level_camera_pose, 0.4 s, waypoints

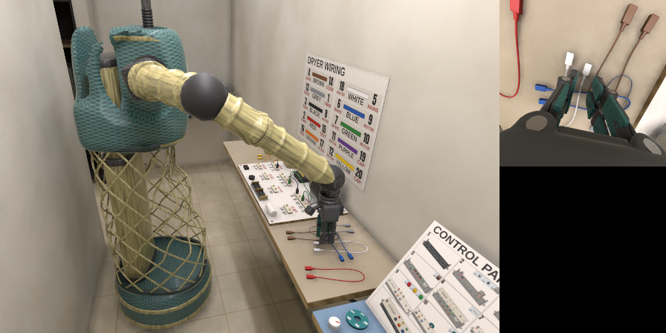R 289 698 879, 6 100 1, -7 0 100, 26. Base. Camera 1589, 2 45 90, 100 -3 0
R572675470506600501493500600026 B500500500

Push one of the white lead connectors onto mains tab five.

R573677469507600501495500600026
